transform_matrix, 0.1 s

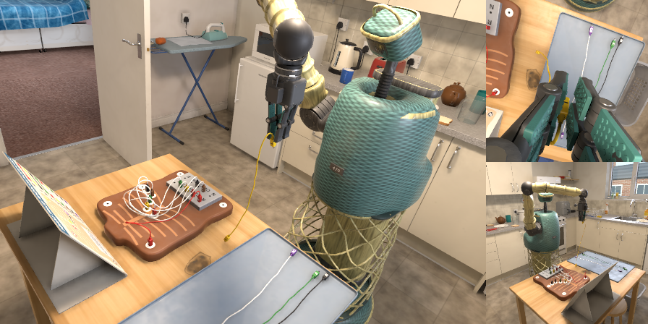R 615 27 469, -5 0 -100, -10 99 1, 11. Base. Camera 1241 535 846, -61 -60 -51, -75 65 12
matrix: -0.993 -0.104 -0.055 0.615 -0.105 0.995 -0.001 0.027 0.055 0.005 -0.998 0.469; gripper: 0.011
base: 0.000 0.000 0.000

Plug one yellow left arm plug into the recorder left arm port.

matrix: -0.994 -0.104 -0.041 0.618 -0.104 0.995 0.000 0.027 0.041 0.004 -0.999 0.472; gripper: 0.006
